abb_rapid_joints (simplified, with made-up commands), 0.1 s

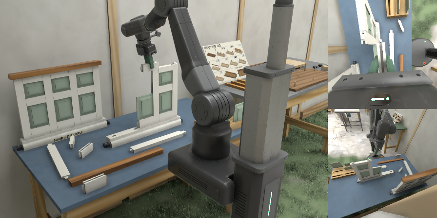R joints 4 43 61 -15 75 90, 657 -162 412, 0 -26 -97, -100 0 0, 19. Torso joints 519. Base. Camera -674 817 821, 73 -58 -37, -63 -78 0
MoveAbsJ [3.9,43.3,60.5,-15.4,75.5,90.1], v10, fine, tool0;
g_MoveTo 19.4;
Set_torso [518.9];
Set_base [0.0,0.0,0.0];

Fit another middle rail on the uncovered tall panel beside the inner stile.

MoveAbsJ [4.0,44.2,58.5,-15.5,76.4,89.7], v80, fine, tool0;
g_MoveTo 0.0;
Set_base [0.1,-0.1,0.0];
